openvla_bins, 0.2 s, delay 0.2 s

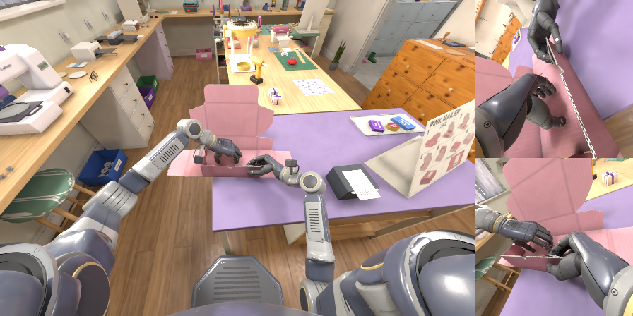R 49 44 635, -88 28 38, 2 -78 63, 12, tips 16 34 124, 21 61 125, 4 61 125, -12 59 122, -28 60 109. L -45 15 703, 0 51 86, -100 5 -3, 60, tips 15 -9 125, 21 -84 125, 4 -84 125, -13 -85 122, -28 -87 109. Base. Head -2 51. Camera 1376, 0 -63 -78

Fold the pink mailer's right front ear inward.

128 126 130 128 128 128 73 127 118 128 128 137 128 128 135 128 128 138 127 129 136 128 128 128 128 128 128 128 163 128 128 128 128 128 128 128 128 128 128 128 128 128 128 128 128 128 128 128 128
